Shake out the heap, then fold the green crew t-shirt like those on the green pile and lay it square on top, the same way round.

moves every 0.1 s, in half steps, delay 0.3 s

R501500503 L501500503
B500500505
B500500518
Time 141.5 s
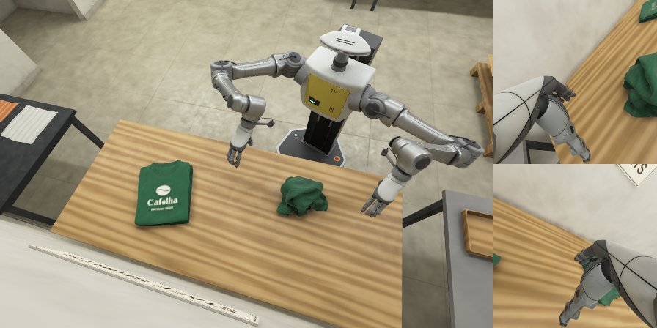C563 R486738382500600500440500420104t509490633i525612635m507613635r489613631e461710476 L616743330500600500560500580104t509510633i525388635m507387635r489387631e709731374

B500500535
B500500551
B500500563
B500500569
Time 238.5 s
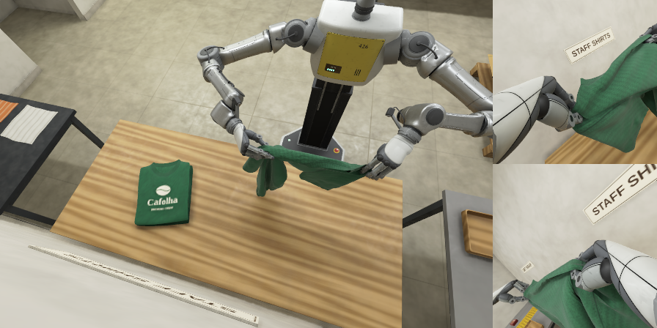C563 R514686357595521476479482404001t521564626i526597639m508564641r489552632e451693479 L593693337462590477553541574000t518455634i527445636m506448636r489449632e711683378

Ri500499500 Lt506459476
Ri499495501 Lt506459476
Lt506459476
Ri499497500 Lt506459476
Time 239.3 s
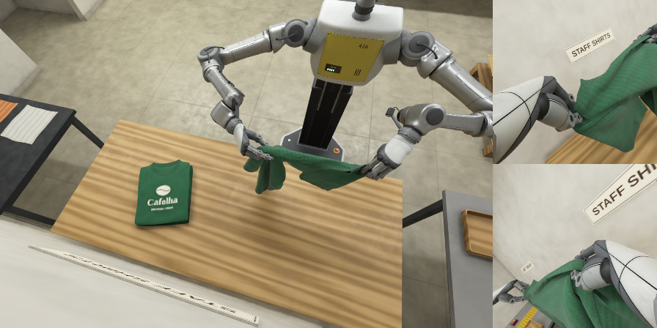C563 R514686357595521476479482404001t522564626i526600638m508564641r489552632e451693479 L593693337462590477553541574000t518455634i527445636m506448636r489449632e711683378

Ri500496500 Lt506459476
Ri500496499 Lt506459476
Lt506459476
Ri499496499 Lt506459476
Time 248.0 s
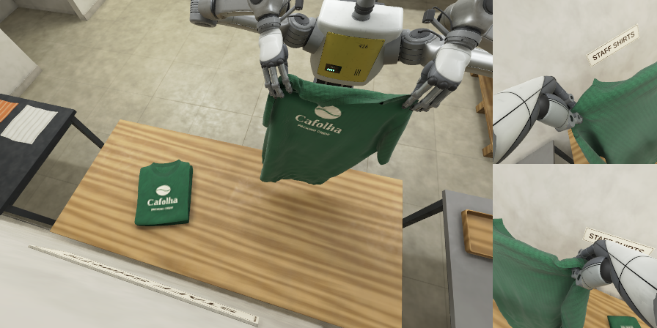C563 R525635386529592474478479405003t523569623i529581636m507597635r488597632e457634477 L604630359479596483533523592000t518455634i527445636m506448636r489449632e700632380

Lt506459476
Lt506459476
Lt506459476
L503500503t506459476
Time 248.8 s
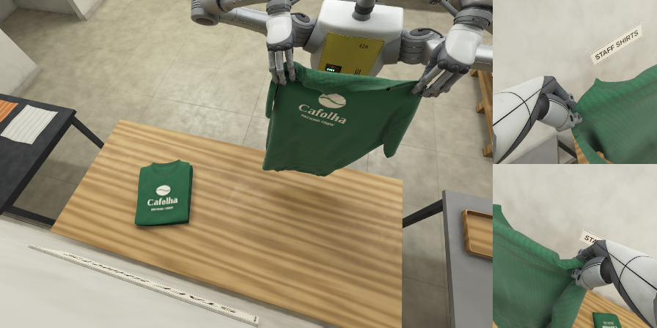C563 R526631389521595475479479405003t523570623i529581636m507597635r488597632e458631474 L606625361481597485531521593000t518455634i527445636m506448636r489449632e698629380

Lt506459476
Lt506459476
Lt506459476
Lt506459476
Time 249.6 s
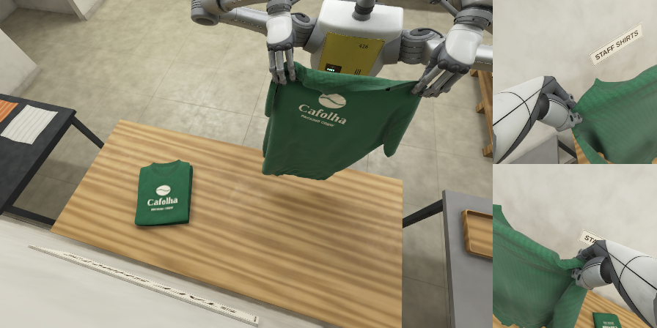C563 R527631389521595475479479405003t523570623i529581636m507597635r488597632e458632475 L605625361480597485531521593000t518455634i527445636m506448636r489449632e699630380

R501482503 L501484503t506459476
R501400503e517462477 L503400503t506459476
R502382505 L503382503t506459476
R504430506 L502430505t506459476
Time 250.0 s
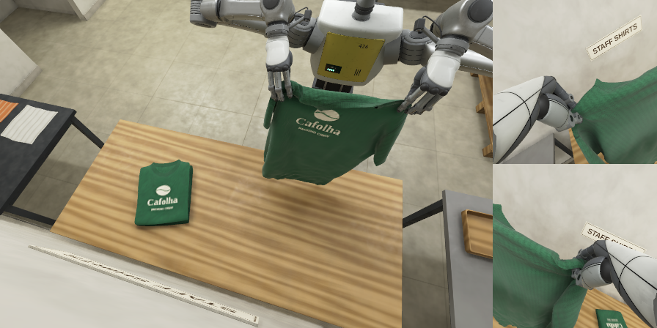C563 R526648389521595475479479405003t523570623i529581636m507597635r488597632e455637479 L605642361480597484531521593000t518455634i527445636m506448636r489449632e703636380

R501518503 L501518503t506459476
R500602500 L500602500t506459476
R499618502 L500620500t506459476
R500570504 L503572503t506459476
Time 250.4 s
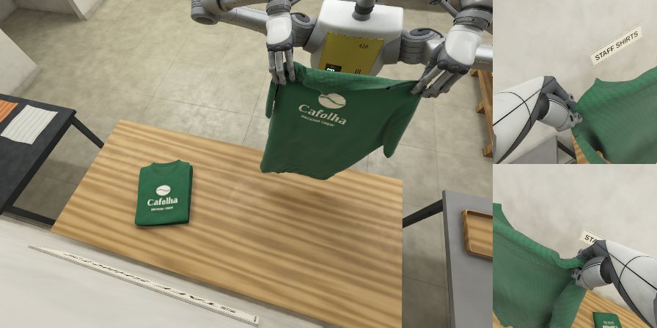C563 R527631389521595475479479405003t523570623i529581636m507597635r488597632e458632475 L605624362480597485531521593000t518455634i527445636m506448636r489449632e699630381

R502492505 L502492505t506459476
R502428505 L502426505t506459476
R500416504 L502414505t506459476
R501450503 L503452503t506459476
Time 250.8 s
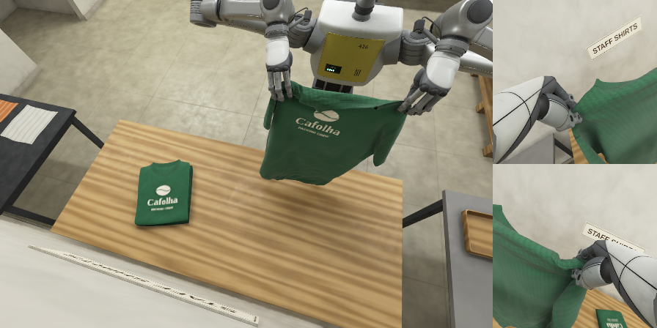C563 R526648389521595475479479405003t523570623i529581636m507597635r488597632e455637479 L605642361480597484531521593000t518455634i527445636m506448636r489449632e703637380

L501488503t506459476
L502500501t506459476
Lt506459476
Lt506459476
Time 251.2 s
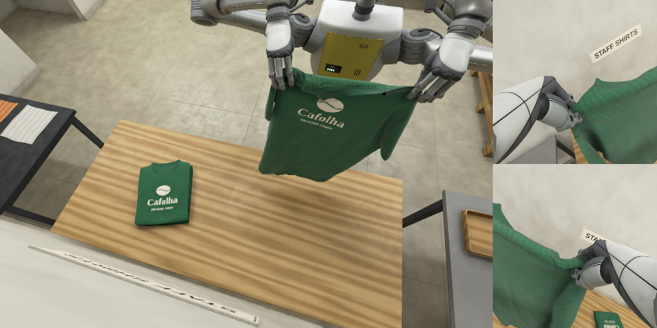C563 R526636389521595475479479405003t523570623i529581636m507597635r488597632e457633476 L605630361480597485531521593000t518455634i527445636m506448636r489449632e700632380

Lt506459476
Lt506459476
Lt506459476
R499500502 Lt506459476
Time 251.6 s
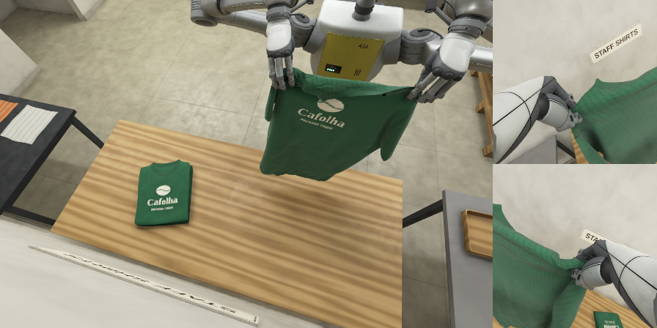C563 R526636389521595475479479405003t523570623i529581636m507597635r488597632e457633476 L605629361480597485531521593000t518455634i527445636m506448636r489449632e700632380

R499500502 Lt506459476
R499500502 Lt506459476
Lt506459476
Lt506459476
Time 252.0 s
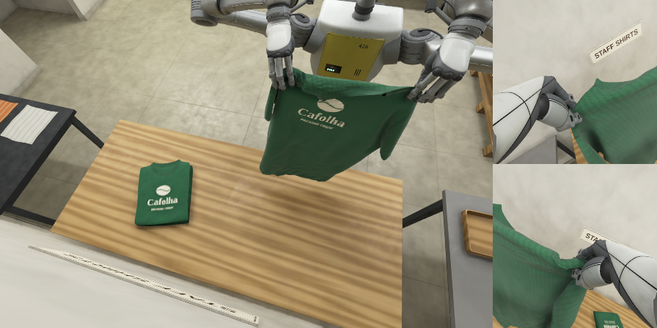C563 R526636389521595475479479405003t523570623i529581636m507597635r488597632e457634476 L605629361480597485531521593000t518455634i527445636m506448636r489449632e700632380

Lt506459476
Lt506459476
Lt506459476
Lt506459476
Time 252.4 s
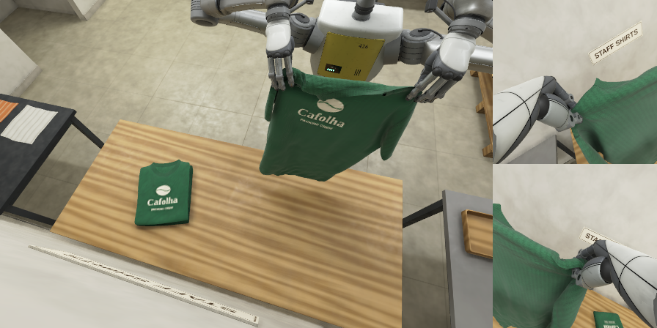C563 R526636389521595475479479405003t523570623i529581636m507597635r488597632e457634476 L605629361480597485531521593000t518455634i527445636m506448636r489449632e700632380

Lt506459476
Lt506459476 B499500500
Lt506459476 B492500501
Lt506459476 B479500502
Lt506459476 B463500503
Lt506459476 B451500503
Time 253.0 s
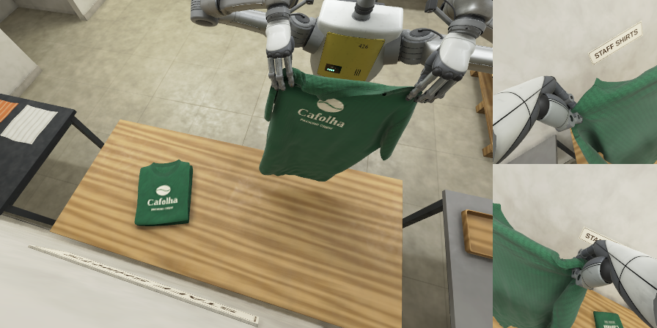C563 R526636389521595475479479405003t523570623i529581636m507597635r488597632e458634476 L605630361480597485531521593000t518455634i527445636m506448636r489449632e701632381

Lt506459476 B442500503
Lt506459476 B439500504
Lt506459476 B440500504
Lt506459476 B446500504
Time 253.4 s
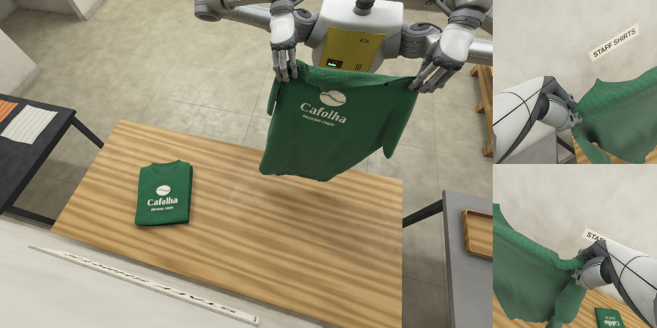C563 R532636404521595475479479404003t523570623i529581636m507597635r488597632e463633493 L611629377480597484530521593000t518455634i527445636m506448636r489449632e707631400

Lt506459476 B456500503
Lt506459476 B470500502
Lt506459476 B485500501
Lt506459476
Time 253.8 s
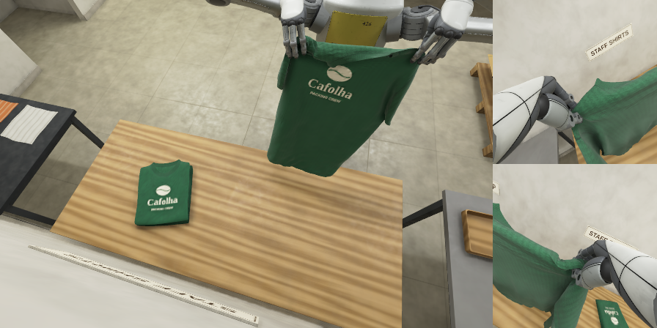C563 R540636426521595475480479404003t523570623i529581636m507597635r488597632e469634512 L619629400480597484529521593000t518455634i527445636m506448636r489449632e714632422

Lt506459476
Lt506459476
Lt506459476
Lt506459476
